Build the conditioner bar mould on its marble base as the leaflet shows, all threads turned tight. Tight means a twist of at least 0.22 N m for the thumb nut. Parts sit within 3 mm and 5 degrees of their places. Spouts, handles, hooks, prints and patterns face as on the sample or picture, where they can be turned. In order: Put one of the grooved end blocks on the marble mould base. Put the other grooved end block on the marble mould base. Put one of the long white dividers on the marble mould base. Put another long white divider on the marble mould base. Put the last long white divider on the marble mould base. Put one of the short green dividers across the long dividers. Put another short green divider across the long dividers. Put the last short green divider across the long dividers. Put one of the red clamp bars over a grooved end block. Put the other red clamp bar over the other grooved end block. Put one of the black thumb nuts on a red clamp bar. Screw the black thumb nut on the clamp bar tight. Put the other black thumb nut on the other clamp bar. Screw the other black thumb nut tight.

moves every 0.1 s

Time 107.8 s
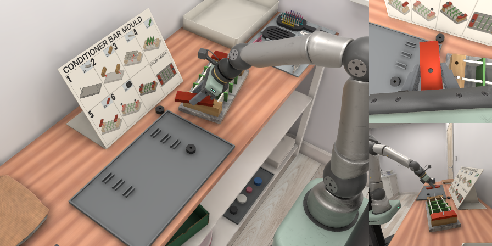C546 R509732505442580515525501597039e603645441

R518505537501519500500
R511511524500510500500
R506514512500503500500
R503510504
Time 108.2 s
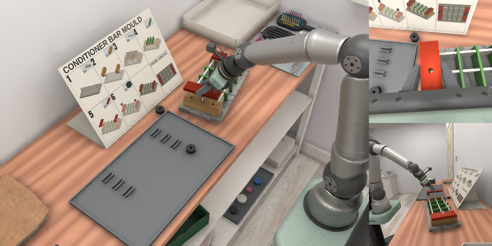C546 R515737517445580525542501591039e602646445

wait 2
R500500500
hold
R500501500
R499502500
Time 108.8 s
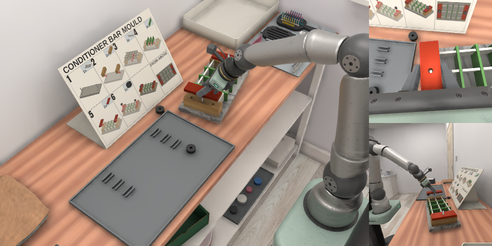C546 R515738517445580525542500591039e602646445

R499503500
R500503500
R501504500
R500505500
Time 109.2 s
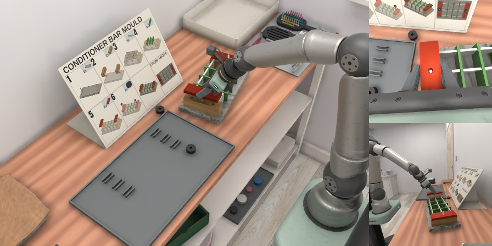C546 R515739517445580525542500591039e602646446

R500505500
R500505500
R500505500
R500506500
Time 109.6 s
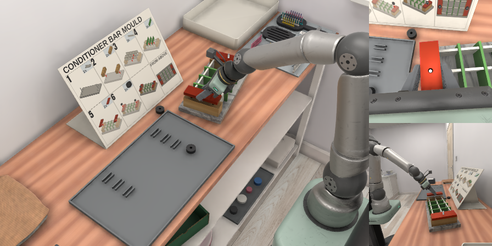C546 R515742517445580525542500591039e601647447

R500506499
R500505499
R500505500
R500505500
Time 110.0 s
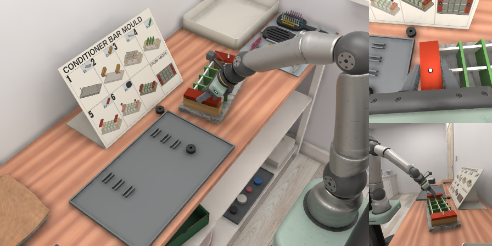C546 R515744517445580525542500591039e600647449

R500505500
R500505500
hold
hold
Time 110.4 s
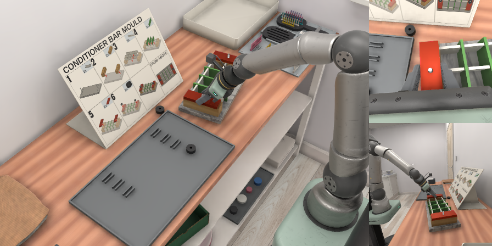C546 R515746517445580525542500591039e600647450

R501500500
hold
hold
R500500500500500500511
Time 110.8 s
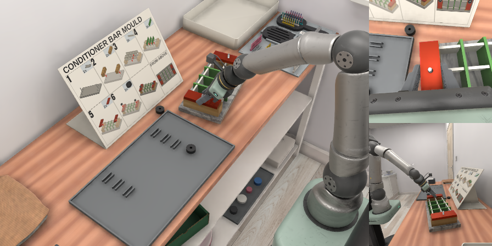C546 R515746517445580525542500591039e600647450

hold
hold
hold
R500488500
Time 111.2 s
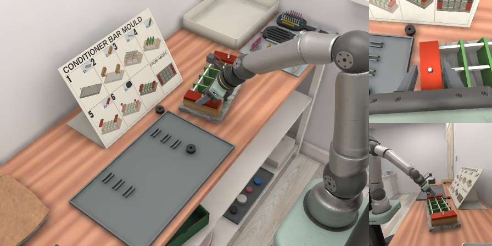C546 R515746517445580525542500591050e600647450

R499476498500499499500
R496469487498493495500
R494472474496487490500
R492484461496483486500
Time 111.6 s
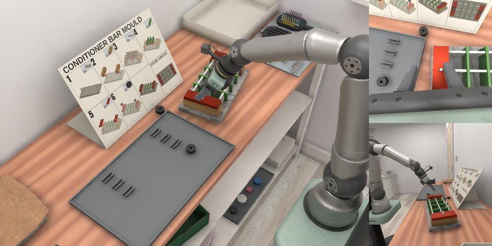C546 R513734509451586515529500596050e602646444

R489497450496481484500
R488504446497480482500
R489506446498479482500
R489512449499479482500
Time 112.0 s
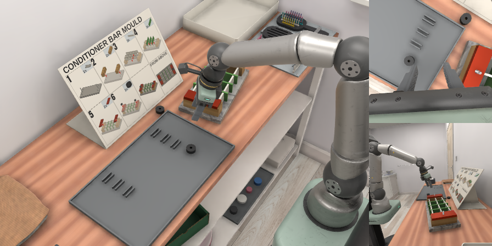C546 R509736485474596500498499600050e598646443

R490519453500479482494
R493527465502481484500
R497533478503483486500
R499531488502488490500
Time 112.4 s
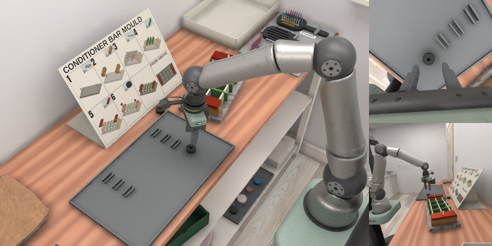C546 R506746472495600499473499596044e587650447

R499523496501494495500
R501512499
hold
R500500500
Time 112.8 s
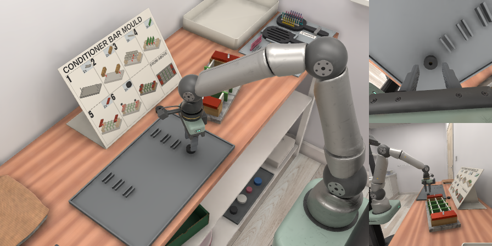C546 R506753471500600500468500595044e583651449

hold
hold
hold
R500506500
R500512500
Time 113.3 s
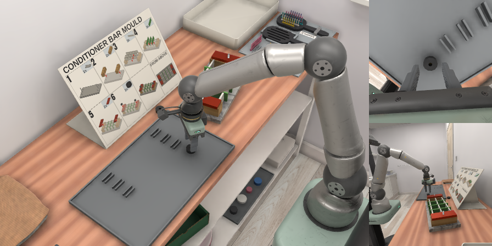C546 R506754471500600500468500595044e583652450

R500514500
R500513500
R500511500
R500509500
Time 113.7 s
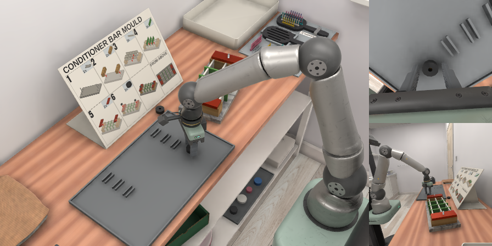C546 R506760471500600500468500595044e581653451

R500505500
hold
hold
R500500500500500500460
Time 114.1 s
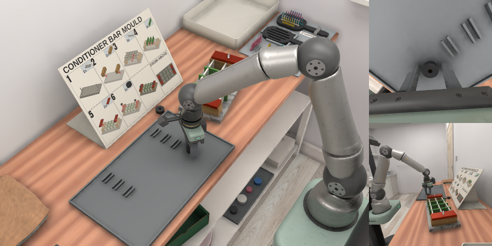C546 R506761471500600500468500595039e580653452

R500500500500500500460
R500500500500500500471
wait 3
R500489500
R500476500500499500500
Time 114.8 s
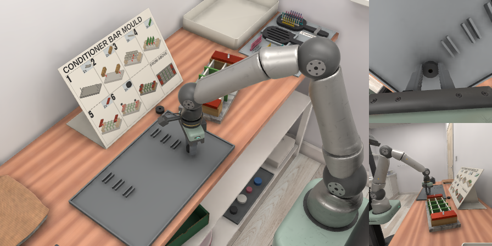C546 R506759471500600500468500595029e581653451

R500463500500494500500
R501454503500488500500
R507453517500483499500
R512458534500481499500
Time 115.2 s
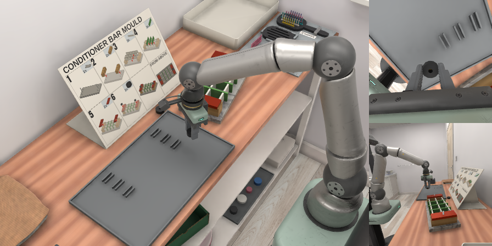C546 R507740474500600500453500588029e588650448

R517475549500480500500
R521491557500479500500
R522499561500479500500
R523500562500479500500
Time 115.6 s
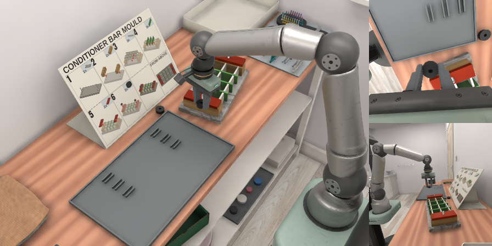C546 R514733495500600500430500572029e591650454

R523500561500479500500
R522500561501479500500e503511531
R522500562501478500500e503513533
R522499562500479500500
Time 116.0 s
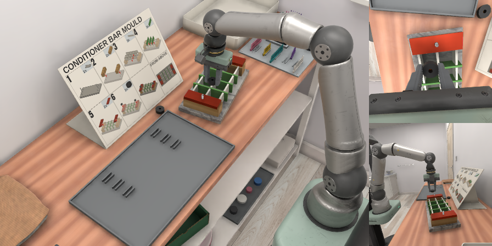C546 R526733526500600500409500542029e591655467

R522499561500479500500
R522500561501479500500
R522500561501479500500
R521500558500480500500
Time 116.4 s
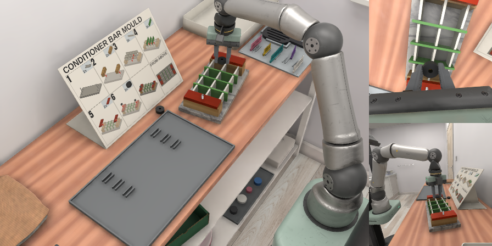C546 R535733553500600500401500511029e592664483

R519503551500483500500
R515506542501486500500
R510511527501492500500
R505515513
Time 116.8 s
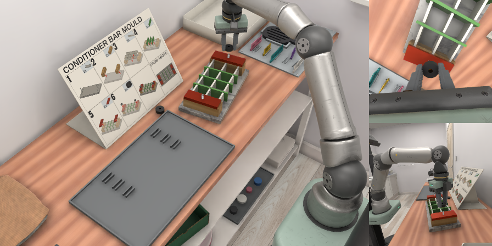C546 R542736571500600499400500491029e592675496

R501510504
hold
hold
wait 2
R500501500
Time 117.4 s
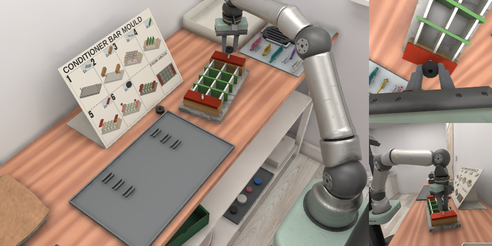C546 R542738572500600500400500491029e591676497

R500503500
R500504500
R500505500
R500505500
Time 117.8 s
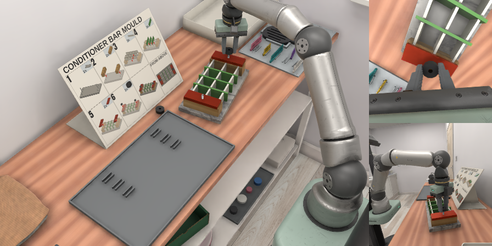C546 R542739572500600500400500491029e592676497

R500505500
R500505500
R500506500
R500506500
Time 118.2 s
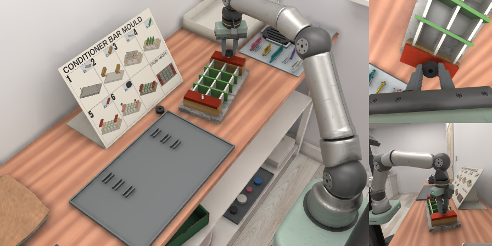C546 R542742572500600500400500491029e592676497

R500505500
hold
R500502500
hold
hold
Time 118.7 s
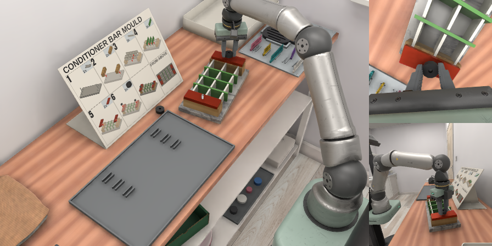C546 R542743572500600500400500491029e592676497

R500502500500522500500
R500502500500545500500
R500502500500553500500
R500502500500554500500
